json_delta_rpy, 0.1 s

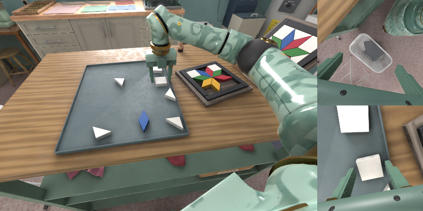R 569 -265 963, 0 -2 -100, -36 -93 1, 62. L 300 317 1082, 1 0 -100, -97 -26 -1, 110. Base. Head -28 48. Camera 161 -37 1310, 59 -32 -74, -47 -88 0

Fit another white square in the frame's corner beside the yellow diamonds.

{"right": {"position": {"x": -0.2, "y": 0.3, "z": -0.3}, "grip": 0.40}}
